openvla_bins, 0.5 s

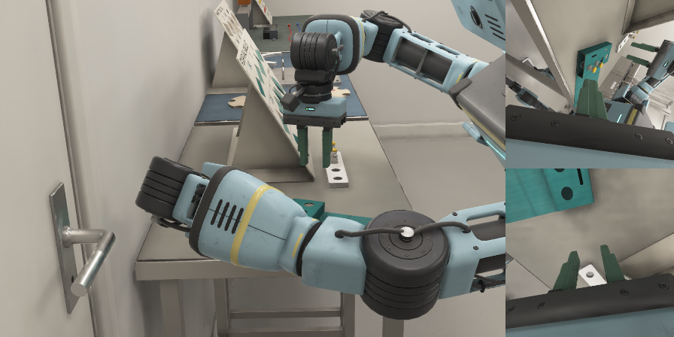R 120 -17 1287, 4 94 33, -92 -9 39, 34. L -6 74 1041, 50 22 84, 24 -96 11, 0. Base. Camera 1341, -4 -94 -34

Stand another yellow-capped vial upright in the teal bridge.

156 98 209 128 128 128 79 128 128 128 128 128 128 0 128 128 128
